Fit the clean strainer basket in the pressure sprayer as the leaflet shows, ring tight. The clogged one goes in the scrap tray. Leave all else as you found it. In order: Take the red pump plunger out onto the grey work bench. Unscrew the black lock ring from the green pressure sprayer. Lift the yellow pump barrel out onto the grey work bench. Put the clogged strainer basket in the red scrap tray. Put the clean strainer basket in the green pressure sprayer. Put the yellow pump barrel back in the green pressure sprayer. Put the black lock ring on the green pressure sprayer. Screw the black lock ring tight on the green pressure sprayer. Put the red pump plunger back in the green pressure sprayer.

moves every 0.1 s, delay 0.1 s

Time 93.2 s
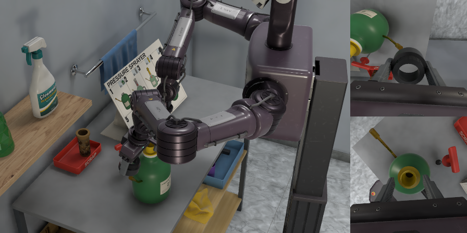C537 R483802618473595483448500586059e523706696 L466794578474596514451500413066e504705502

R512496520494491503500 L510498529497500496500e480492533
R513506527492489504500 L513497539496500494500e476491545
R513512528491488506500 L514496545495500492500e477493550
R513516526490487507500 L516496546495500491500e480497555
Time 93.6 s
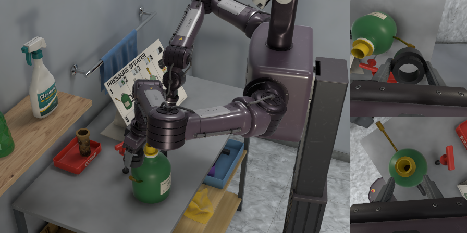C537 R488802627471591470436505577056e537709713 L471794592482598510451500413066e495702520

R512517524490487507500 L516496545496500491500e485498555
R511518522491487508500 L516498543496500491500e490498554
R510520520491487509500e539522520 L514503537497500493500e495497550
R509522520491487509500e534522515 L510509529498500495500e498499540
